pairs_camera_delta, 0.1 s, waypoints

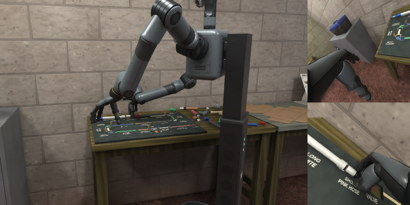R -153 93 1844, -1 97 23, -27 -23 94, 18, tips 17 28 123, 25 62 124, 6 62 125, -14 42 57. L -218 86 1222, -1 97 22, 94 8 -33, 96, tips 17 13 122, 29 -106 123, 6 -107 125, -18 -107 121. Base. Camera 543, 0 -97 -23

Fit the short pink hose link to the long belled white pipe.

R: position x=+0 y=+2 z=+1 rotation rx=-0.1 ry=-0.1 rz=+0.0 grip=-14 thumb thumb_x=+4 thumb_y=+30 thumb_z=-12 index index_x=-1 index_y=-16 index_z=-6 middle middle_x=+0 middle_y=-15 middle_z=-7 ring ring_x=+0 ring_y=-1 ring_z=+0 | L: position x=+0 y=-1 z=+1 rotation rx=-0.2 ry=+0.0 rz=-0.1 | base forward=+0 left=+0 turn_left=+0.0
